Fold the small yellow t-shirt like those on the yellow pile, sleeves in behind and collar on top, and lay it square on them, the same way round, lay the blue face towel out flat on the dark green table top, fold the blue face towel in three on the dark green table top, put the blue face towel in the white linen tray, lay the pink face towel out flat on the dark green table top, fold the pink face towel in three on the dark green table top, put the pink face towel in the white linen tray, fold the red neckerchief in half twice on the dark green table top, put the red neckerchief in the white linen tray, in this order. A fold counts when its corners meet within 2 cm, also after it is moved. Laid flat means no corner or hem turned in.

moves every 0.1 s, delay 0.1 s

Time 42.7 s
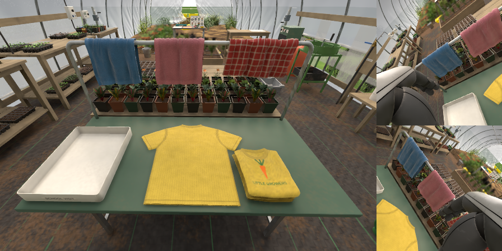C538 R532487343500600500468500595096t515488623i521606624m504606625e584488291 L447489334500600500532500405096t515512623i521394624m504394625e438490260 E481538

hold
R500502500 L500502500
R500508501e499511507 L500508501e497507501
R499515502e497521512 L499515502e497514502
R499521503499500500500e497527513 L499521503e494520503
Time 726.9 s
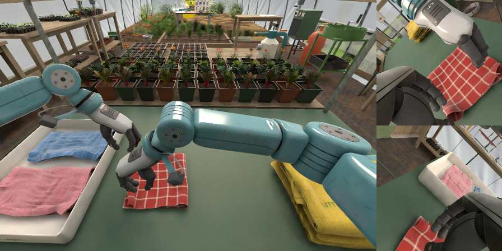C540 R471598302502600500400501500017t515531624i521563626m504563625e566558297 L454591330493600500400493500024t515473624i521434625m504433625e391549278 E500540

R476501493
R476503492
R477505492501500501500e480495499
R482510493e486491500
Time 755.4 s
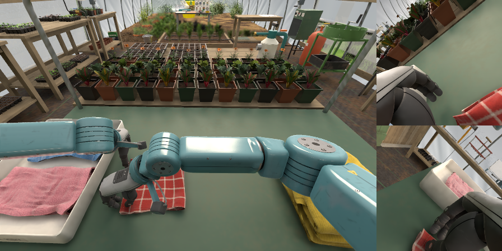C540 R459609297487599500401487499012t515534625i521561626m504561625e561565295 L452606335499600503526503403070t515496624i521411625m504411626e393544280 E500540

L499511500
L499511500
L499509501
L500506501
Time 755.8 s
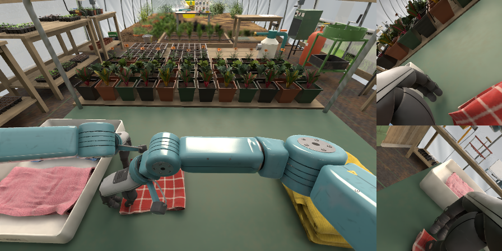C540 R459609297487599500401487499012t515533624i521561626m504561625e561565295 L452609335499600503526503403070t515496624i521411625m504411626e393546280 E500540

L500505500
hold
hold
L500504499t501498501
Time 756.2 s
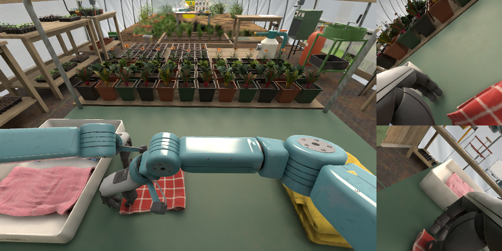C540 R459609297487599500401487499012t515533624i521561626m504561625e561565296 L452610335500600503526503403071t514497624i521411625m504411626e393547280 E500540

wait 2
Rt501494501 Lt502498500
hold
L499504500
R501504500
R501504499 Lt502497500
R501504498 Lt502497500
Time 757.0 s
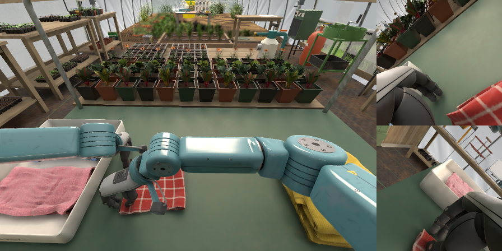C540 R459609297487599500401487499012t515533624i521561626m504561625e561565295 L452610335500600502526502403071t514497624i521411625m504411626e393547280 E500540

R501505498 Lt503497500
R500505498
R500504498t502495502
R501504497t503495502 Lt503496501
